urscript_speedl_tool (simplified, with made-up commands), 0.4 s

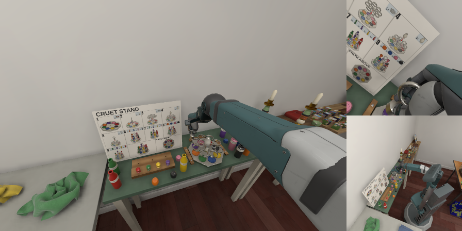R 96 387 435, 1 100 -1, -21 1 98, 4, tips 14 35 124, 24 54 126, 6 54 125. Base. Camera 571, 0 55 83, 100 0 0

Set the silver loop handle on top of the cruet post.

speedl(in_tool([-0.192, 0.009, 0.010, 0.08, 0.00, 0.35]), a=5)
rq_move(255)
set_thumb([0.004, 0.002, 0.000])
set_index([0.000, 0.000, 0.000])
set_middle([0.000, 0.000, 0.000])
set_base([0.000, 0.000, 0.000])
